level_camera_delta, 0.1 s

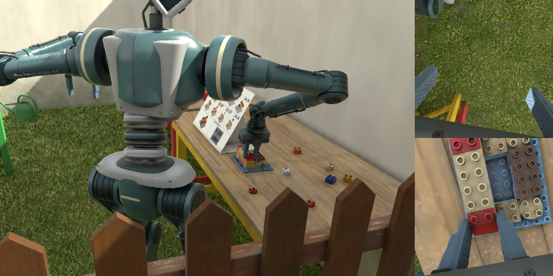R 182 586 1287, -8 96 26, 97 1 25, 31. L -485 371 1367, 0 100 0, -93 0 35, 110. Base. Camera 653, 1 37 93, 100 -2 0

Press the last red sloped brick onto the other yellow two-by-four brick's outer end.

R500500500499500500469 L500499500 B500500500
